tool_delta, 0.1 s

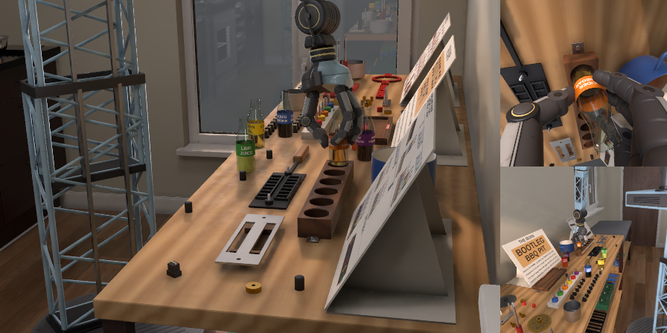R 179 443 1635, 11 96 -25, 91 -20 -36, 38, tips 0 -22 174, 30 21 177, 0 39 178, -30 10 174. Base. Camera 546, -1 30 96, 100 3 0

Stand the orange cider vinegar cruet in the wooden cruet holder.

R503497517500500500485t500526488i500483494m500473491r500500500
